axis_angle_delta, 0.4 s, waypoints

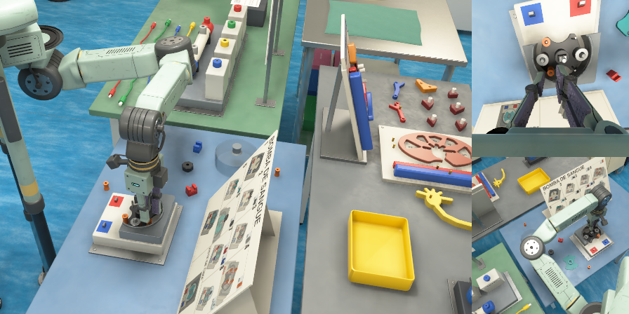R 311 -484 102, 0 0 -100, 75 66 0, 21. Base. Camera 41 -1254 975, 41 63 -66, 86 -50 6

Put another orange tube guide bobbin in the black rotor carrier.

position: -1.0 6.7 3.4; rotation: -0.01 0.00 1.00 9.8
base: 0.0 0.0 0.0
